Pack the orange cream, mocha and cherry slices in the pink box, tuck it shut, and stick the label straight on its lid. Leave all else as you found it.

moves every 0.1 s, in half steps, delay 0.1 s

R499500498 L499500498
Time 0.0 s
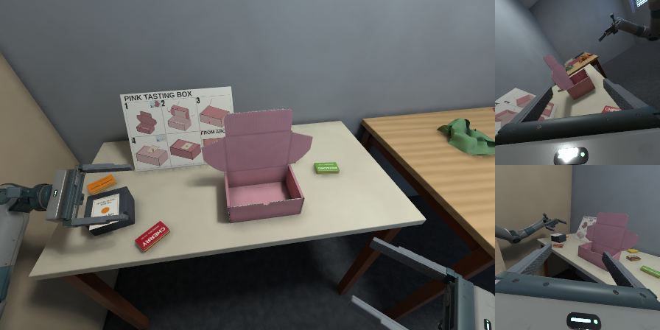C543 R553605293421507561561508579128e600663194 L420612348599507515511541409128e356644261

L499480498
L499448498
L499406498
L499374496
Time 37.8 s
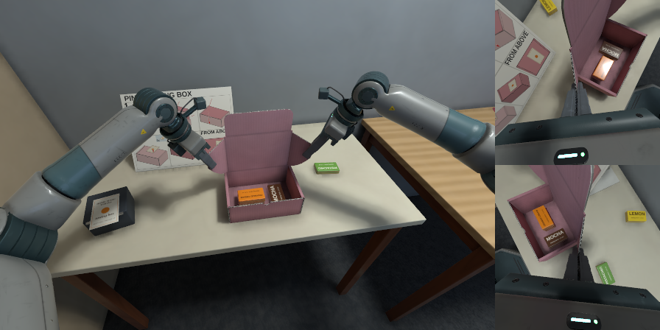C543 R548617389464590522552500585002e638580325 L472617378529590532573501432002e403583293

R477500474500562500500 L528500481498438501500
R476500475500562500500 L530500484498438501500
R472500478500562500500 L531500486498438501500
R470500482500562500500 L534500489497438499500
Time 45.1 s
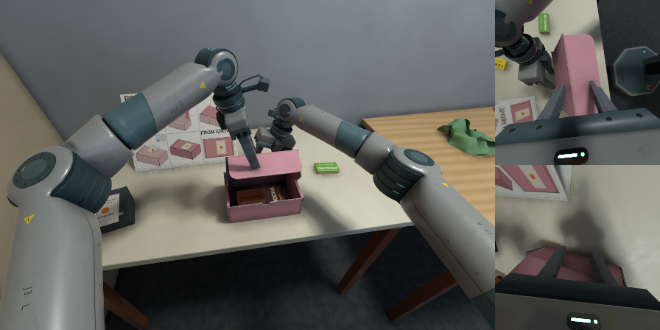C543 R509646398463593495592537513060e588589336 L504604369529596503513499401060e429564307

R502502489 L498568508504500502500
L499572498508500502500
L500570486519498504500
L500566478532498504500
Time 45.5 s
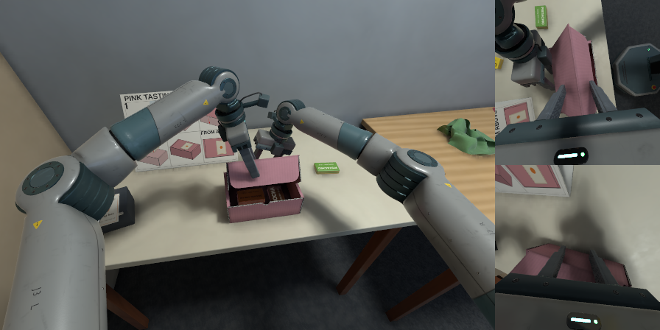C543 R509646396463593495592537513060e590590336 L504615370529596505513501401060e427569308

L502562474543500506500
L502562474552500508500
L501556477542500505500
L504548481520500501500
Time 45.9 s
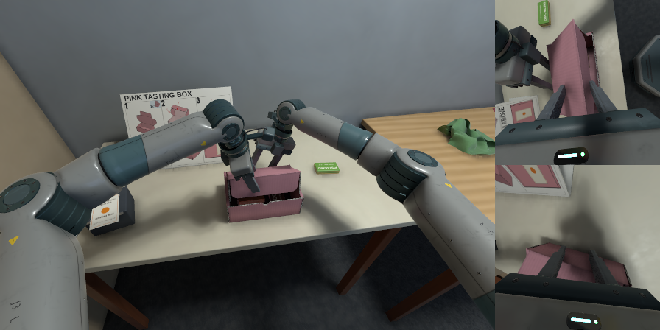C543 R509646396463593495592537513060e590590336 L505624366525592530513527405061e417574303

L503534486494500499500
L501526487479500498500
L502518492476500497500e518502512
Le513498508
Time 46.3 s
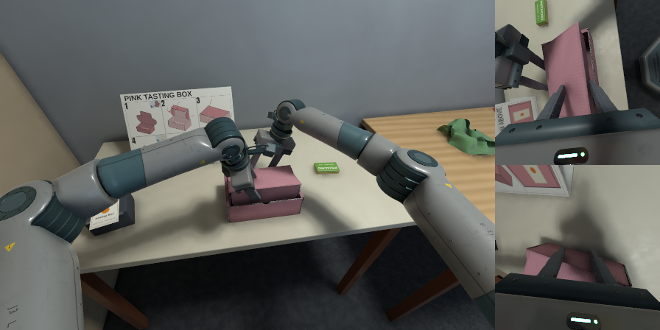C543 R509646396463593495592537513060e590590336 L505629364525592530513528405061e414577302

hold
hold
hold
hold
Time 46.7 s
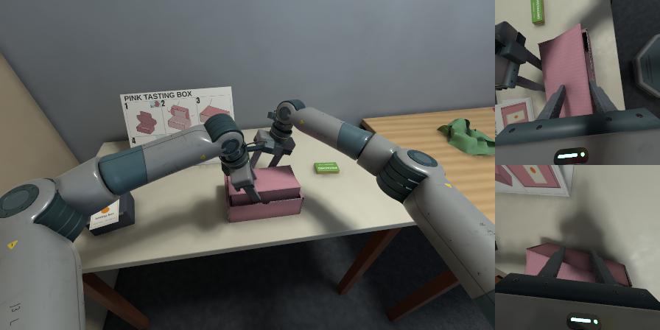C543 R509646396463593495592537513060e590590336 L505629364526593526513523404061e415576302

hold
hold
R503502501
hold
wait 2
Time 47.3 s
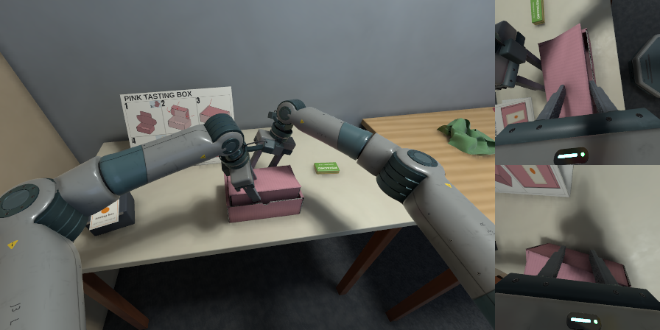C543 R509646396463593495592537513060e590589336 L505629364526593526513523404061e415576302

L502502499500500500500
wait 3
L501500497500500500500
hold
hold
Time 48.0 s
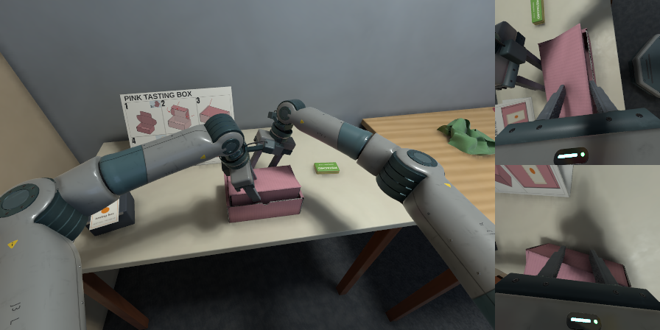C543 R509646396463593495592537513060e590590336 L505629363526593526513523404061e415576302

hold
L502502499500500500529
hold
hold
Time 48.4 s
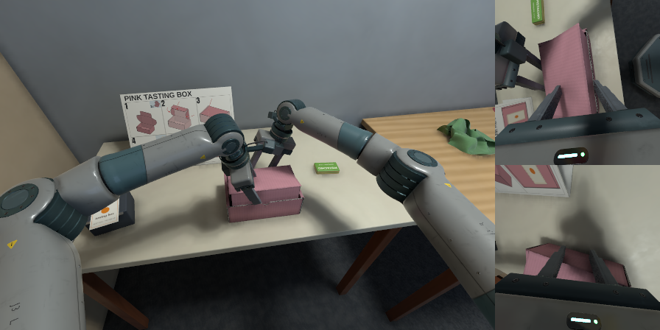C543 R509646396463593495592537513060e590589336 L505629363526593526513524404090e415576302

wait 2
L502504489497500499500
L503508476494500499500
L502518472493498500500
L503528473494498499500
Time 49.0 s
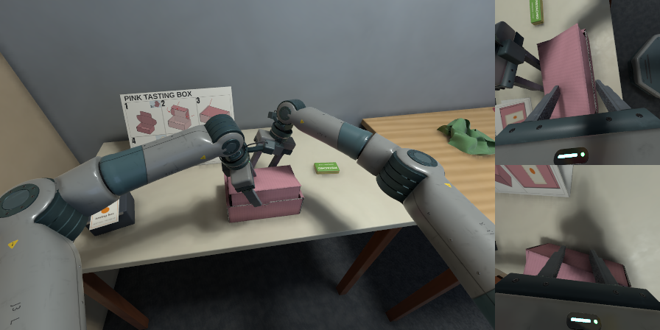C543 R509646396463593495592537513060e590589336 L505630362526593525513522403090e415576302

L502542479494500499500
L501550484
L500544490
hold
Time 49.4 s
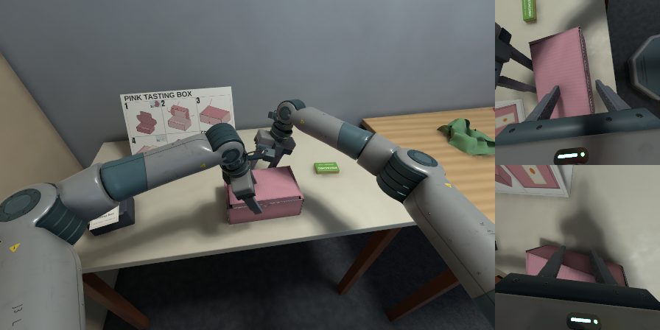C543 R509646396463593495592537513060e590589336 L506635359526594523513520403090e414579302

hold
hold
R502496499 L502508496
R499472503 L501480494
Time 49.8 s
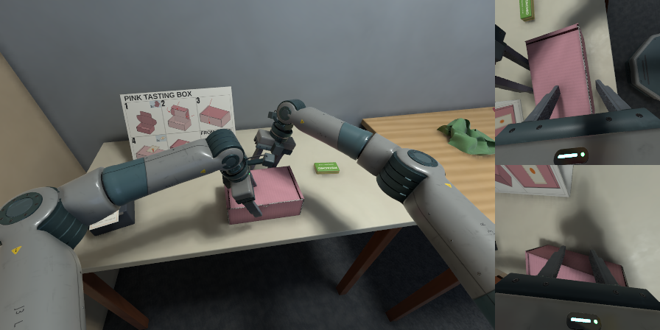C543 R509646396463593495592537513060e590590336 L506637359527593524513521403090e414581301

R502442506 L494448495
R513410508499500503500 L465428488505496504500
R529394504 L428428480515494507500
R561404494500500507500 L390458471523492508500
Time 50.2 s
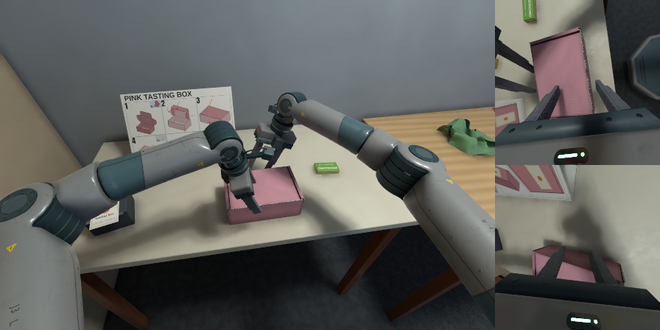C543 R509638398463593495592537513060e589585336 L504630358526594523514520403090e413577301

R590428482498500508500 L368488467527490511500e394494410
R611466467498500511500 L356512464530490511500e388508395
R616492456496500512500 L355518462530488511500
R608512452498500511500 L353520460530488511500
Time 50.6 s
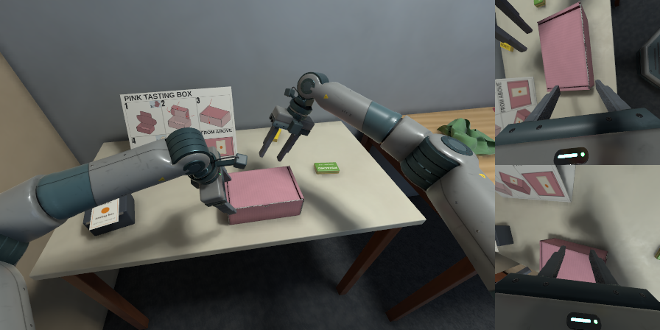C543 R522625396459591495590541513060e604580335 L483626353519590539517536408090e397575287

R589520456497500509500 L352518462531488513500
R557518470 L350518463531490513500
L350518463531490513500e420528353
R510506493 L350518463531488513500
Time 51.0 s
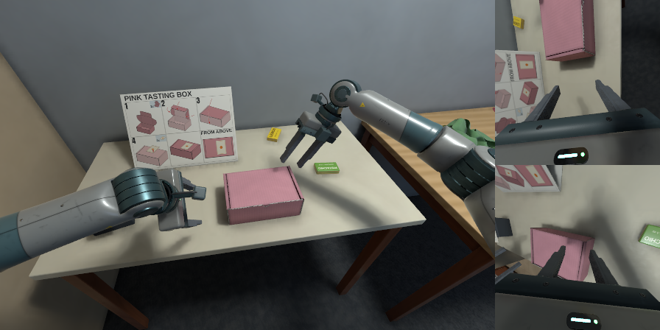C543 R537626389454588495588547512060e624585331 L458629347511583555520553417090e379580265

L351518460531488513500
L352516459532488512500
L352514459532490512500
L352514459531488513500
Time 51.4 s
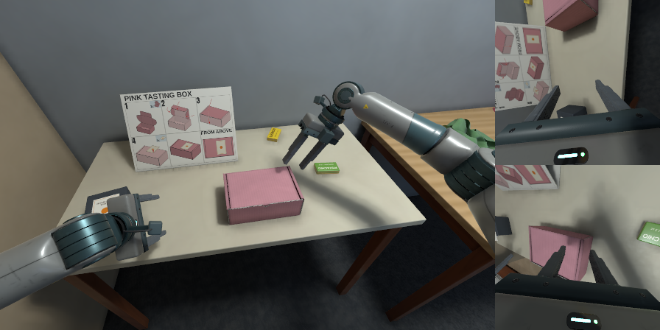C543 R538627388454588494588547512060e625586330 L433632341501571570521568430090e368585238

L355514459530490511500
L370512463527490511500
L392510467523492508500
L432506479515494507500
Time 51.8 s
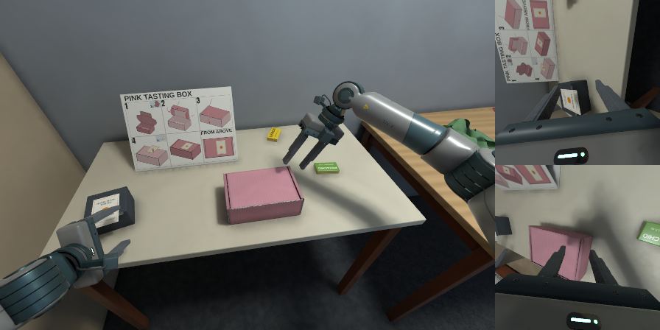C543 R538627388454588494588547512060e625586330 L408634335493558581520581445090e365586211

L468504488
hold
hold
L501500497
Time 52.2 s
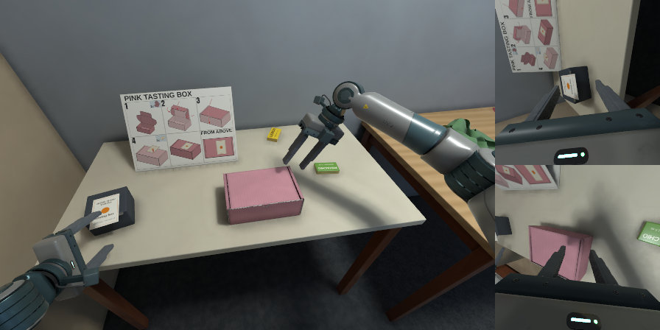C543 R538627388454588494588547512060e625586330 L399635332489552585519585450090e366585202

hold
L499500503502500499460
L497502509502500499460
L494502516500500500460
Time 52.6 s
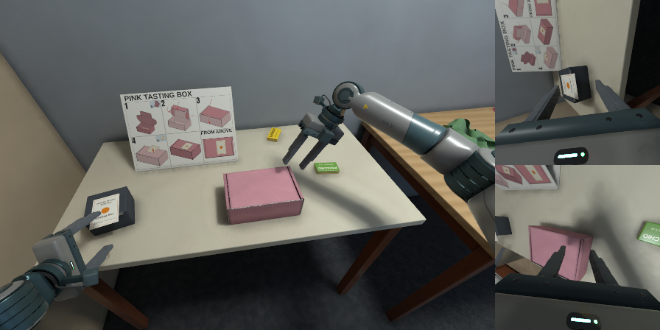C543 R538627388454588494588547512060e625586330 L399635332489552585519585450085e366585202

L490504521500500500474
L488504525
L489504527
L489504527
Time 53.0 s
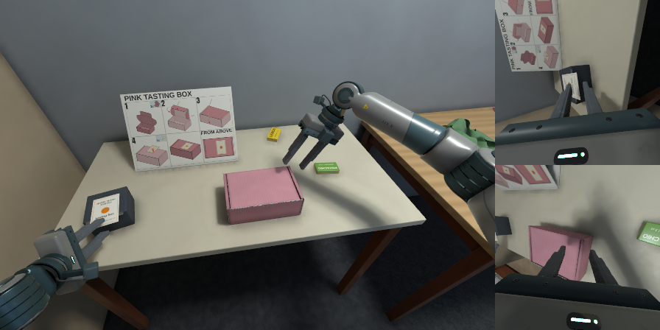C543 R538627388454588494588547512060e625586330 L397635336489552585520585451028e365586205

L492502523
L494502516
hold
L499502503
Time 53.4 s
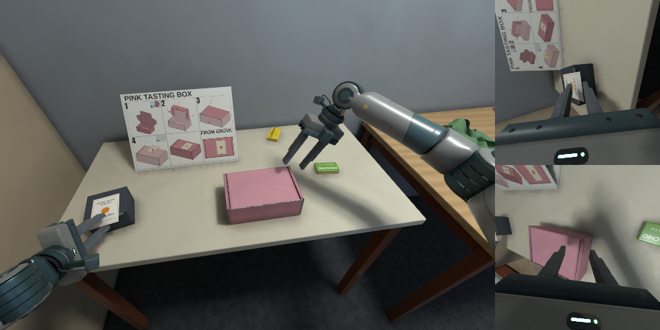C543 R538627388454588494588547512060e625586330 L395636340489552585520585451028e365586208

hold
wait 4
L503498498
L504498499
hold
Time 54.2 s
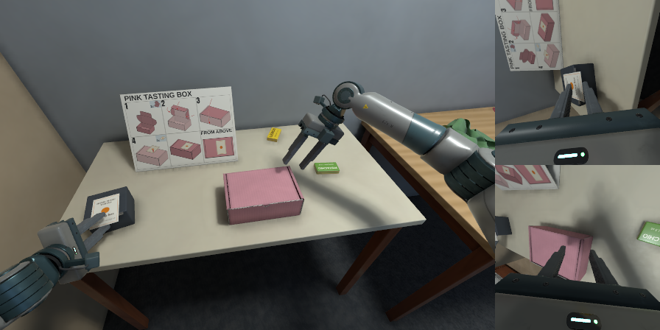C543 R538627388454588494588547512060e625586330 L395636341489552585520585451028e365587208

hold
hold
L502500499501498502472
hold
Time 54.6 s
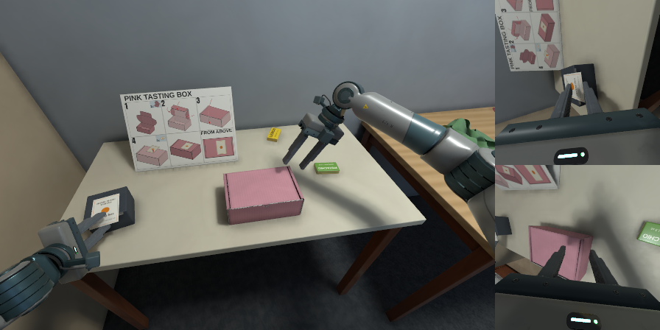C543 R538627388454588494588547512060e625586330 L395635341489552585520585451028e365587209

L503502498500500500500
L504512495
L504510495
L506498491
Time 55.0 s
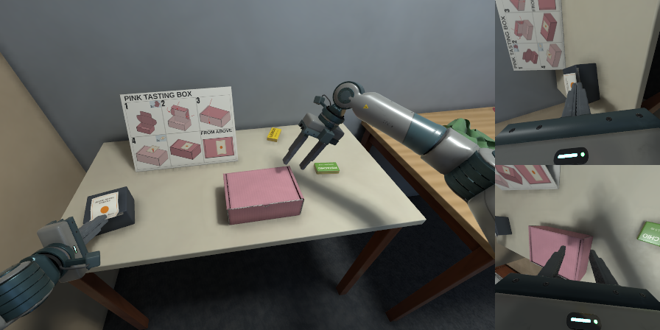C543 R538627388454588494588547512060e625586330 L395634341488550586519586452000e365586209

L508480487
L510448479493500497500
L516418477493500497500
L539404483492502498500
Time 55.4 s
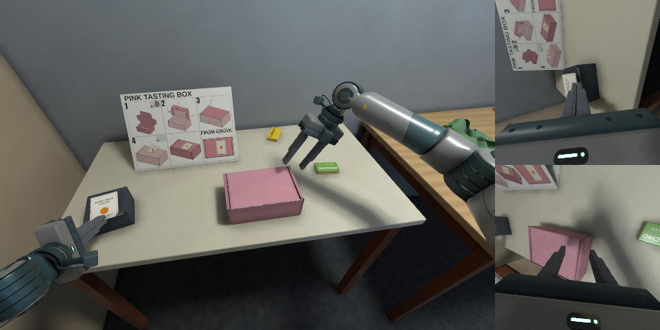C543 R538627388454588494588547512060e625586330 L396631340489552585520585451000e365586207

L567408495492504498500
Re495498503 L602426517494506499500e500488588
Re495498503 L627448536497506499500e505488623
L643462549500508500500e513488649
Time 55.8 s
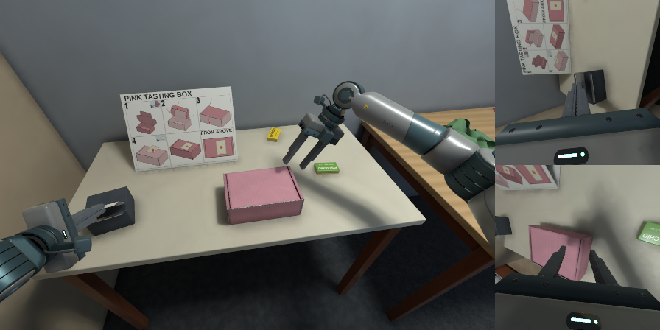C543 R538627388454588494588547512060e625586330 L405616339491556582520582447000e365584212

L648468553500508500500e524482661
L650470552500508500500
L651472549500508500500
L654478547500510500500
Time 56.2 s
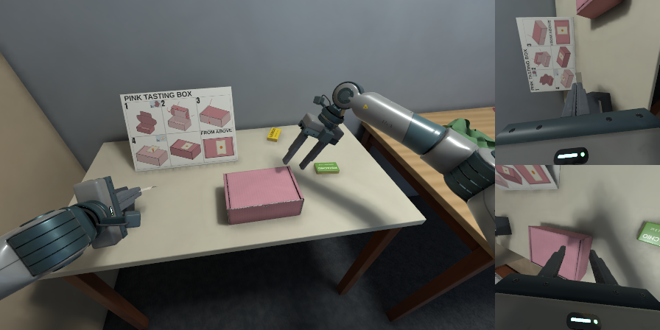C543 R538627388454588494588547512060e625586330 L429610347495556582518582445000e368581237

L654484544500510500500e569482659
L655494541500510500500e580484654
L657500537502508499500e592488650
R501500497 L658508532502508499500e601490642
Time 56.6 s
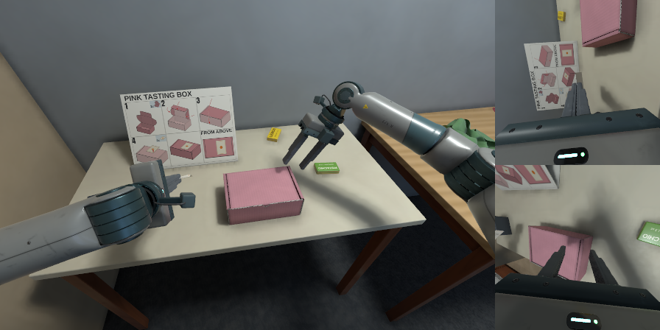C543 R538627388454588494588547512060e625586330 L455607355499557582515582444000e379579264

L659512529500508500500
L659512529501510502500
L659512529501510502500
L659514529502510499500
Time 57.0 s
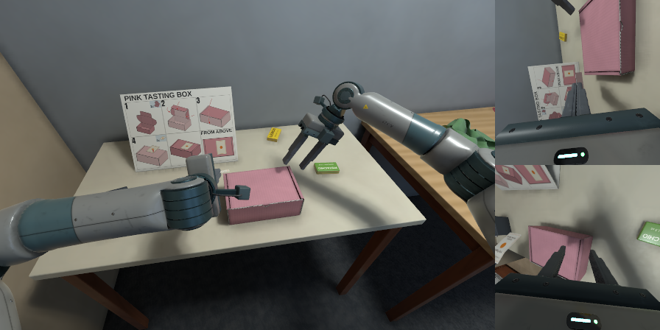C543 R538627388454588494588547512060e625586330 L481608361503556582512582444000e397577287

L655514527502508499500e628504594
L640514523500508500500e618498576
L617510518
L575506509500504500500
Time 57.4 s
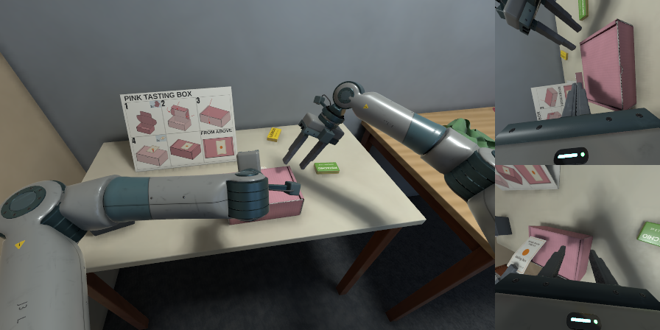C543 R538627388454588494588547512060e625586330 L504610366506556582510582443000e418578304

L535502505
L507500500502502499500
hold
hold
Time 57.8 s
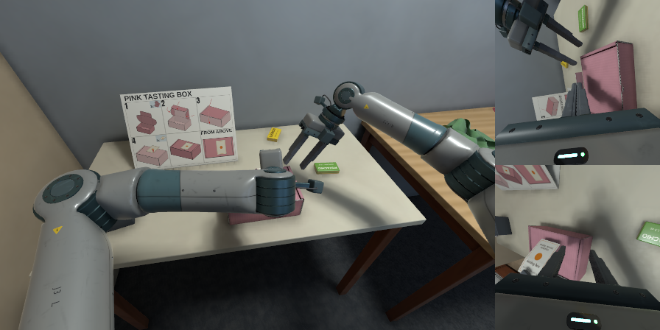C543 R539627388454588494588547512060e625586330 L517611368508556582508582443000e427578309

L501502497
R501500497500500500460 L499508498
R501500497500500500460 L496518498
R499500498500500500460 L494530495
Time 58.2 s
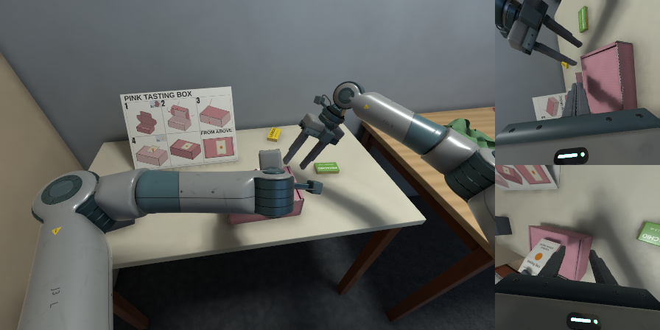C543 R539627388454588494588547512055e625586330 L517611368509556582508582443000e427578308

R499502498500500500476 L495542489
R481502494 L496548483
R450502488 L498550477
R411502481500498500500 L501550473
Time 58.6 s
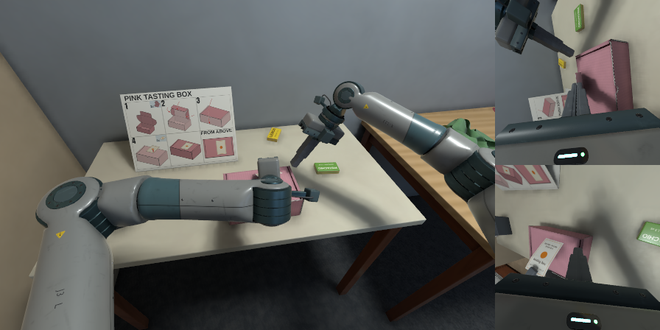C543 R538627388454588494588547512000e625586330 L516617367509556582508582443000e426583308

R380504474 L501552473
R385514475 L501548477
R421528481 L502544482
R463536489 L502532489
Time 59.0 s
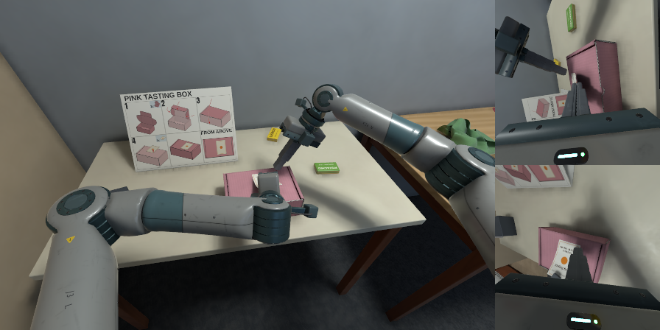C543 R521628385454588493587547513000e614586333 L516626363509556582508582443000e426589308

R489536495501498502500
R498528497 L502508496
hold
hold
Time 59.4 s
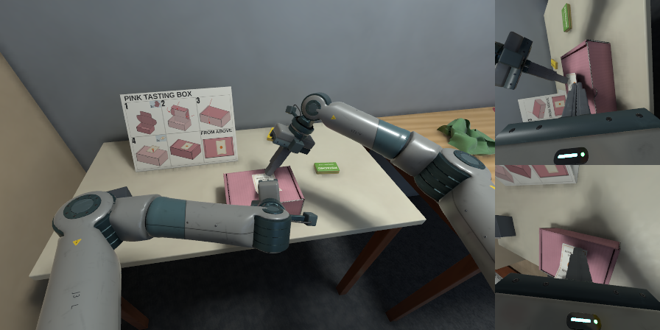C543 R517633384454588493587547513000e611589334 L516630362509556582508582443000e426592308

hold
hold
L501500497500500500512
hold
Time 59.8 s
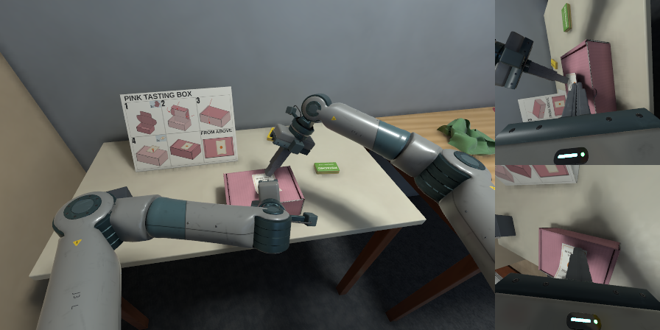C543 R517633384453588493587547514000e612589334 L516630362508556583508582444000e426592308

hold
L501500497
L500500490
L501500477
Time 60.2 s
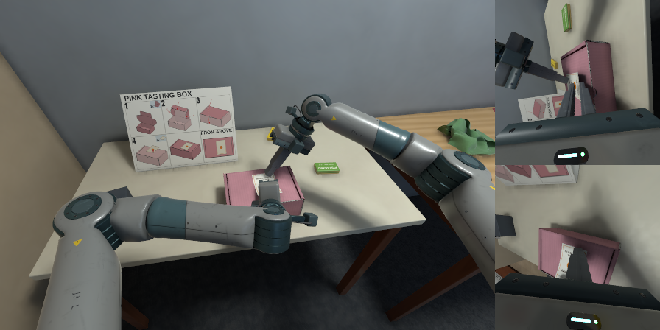C543 R517633384453588493587547514000e612589334 L517630362508556583508582444012e426592308

L504494463e502488503
L506488452
L506478469
L505474504
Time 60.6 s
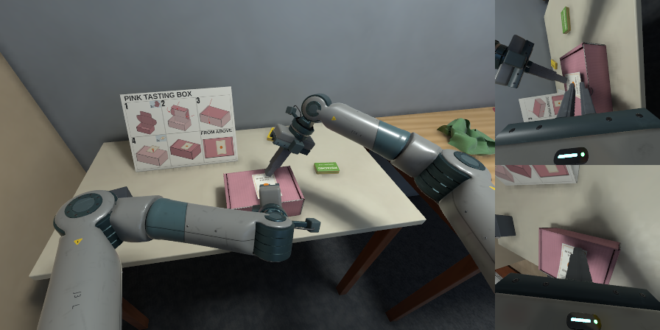C543 R517633384453588493587547514000e612589334 L517629357509556583508582444012e427591309

R499498498 L501482536
R498478501 L496504547
R488470518501500494500 L494524541
R473474545502500489500 L493534525500500500500
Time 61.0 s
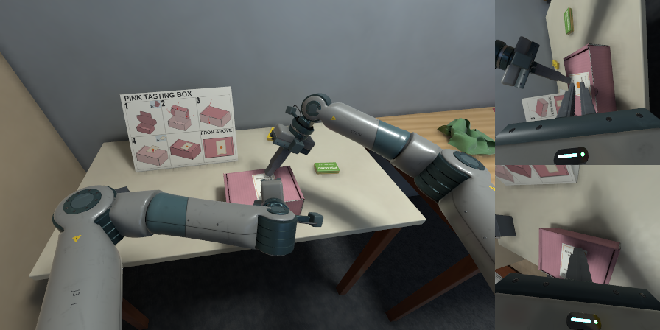C543 R517633384453588493587547513000e611589334 L518626360508556582508582443012e428589309

R461502566503500483500 L497528509
R458532570503500483500 L498518504
R467564554503502486500 L500508500
R483586529
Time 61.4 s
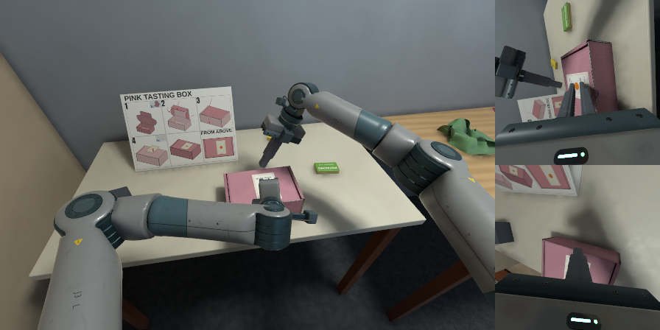C543 R511632394460591493590541514000e595584336 L517630363508556582508582443012e427592308

R496586505
R505562487
R504532481503500501500
hold
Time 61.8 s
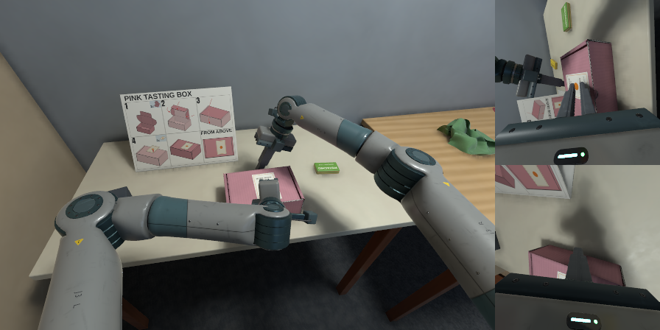C543 R509644397463593494592537513000e589589336 L517631363508556582508582443012e427592308

R502504492
hold
hold
hold
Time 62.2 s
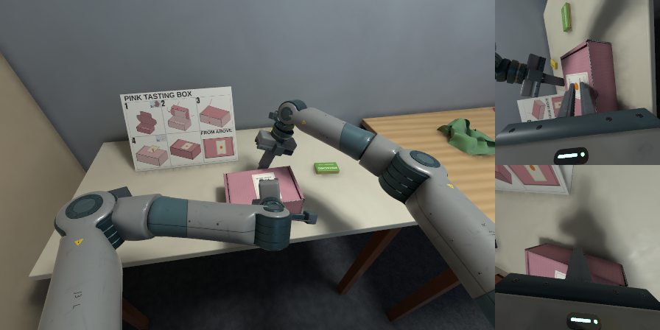C543 R510646395463593494592537514000e592590336 L517631363508556582508582443012e427592308

hold
hold
L499502498
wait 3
L501504497
L501506497
L501508497
L500506507
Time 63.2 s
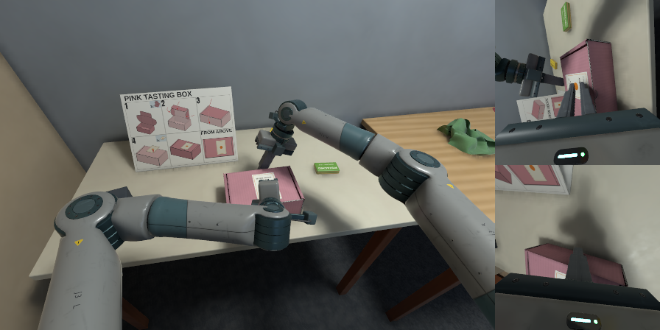C543 R510646395463593494592537514000e592590336 L517631363508556582508582443012e427592308

L496506522
L494508543
L488508564
L487506580
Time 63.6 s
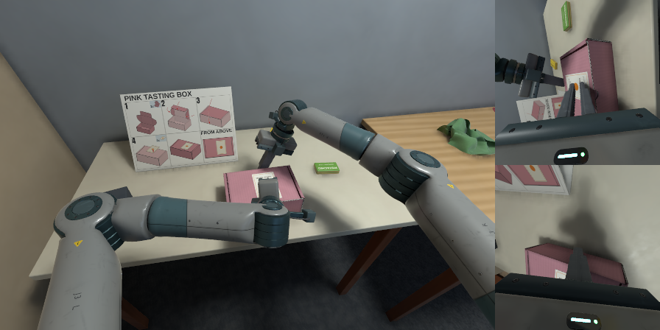C543 R510646395463593495592537514000e591590336 L516631366509556582508582443012e426592308

L484508589
L483508592
L484508589
L486494575
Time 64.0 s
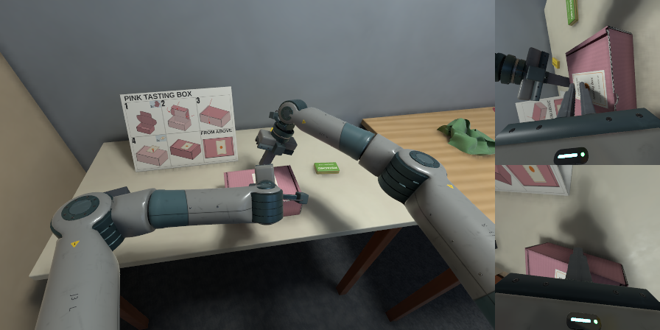C543 R510646396463593495592537514000e591590336 L515631378508557582508582443012e426592308

L490474556
L494448531
L501418502
L503422486
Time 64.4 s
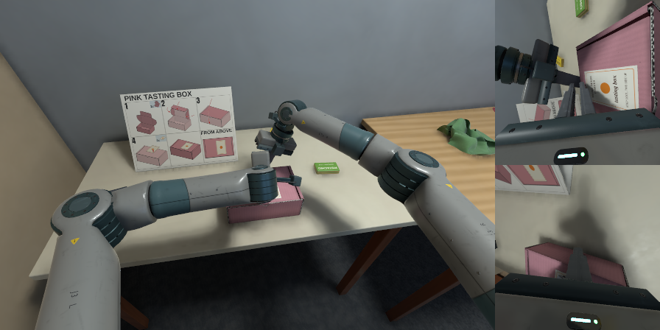C543 R509646395463593494592537514000e592590336 L513628389508557582508582443012e426589308

L503448486
hold
L501496497
hold
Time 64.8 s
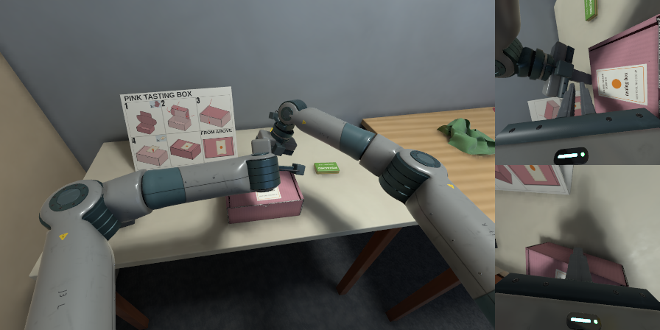C543 R510646395463593495592537514000e592590336 L513618388508556582508582443012e426584308

hold
R501480502500500500540 L473494485500500500540
R501456509500500500540 L442488469500500500540
R507428517500500500540 L407478453500500500540
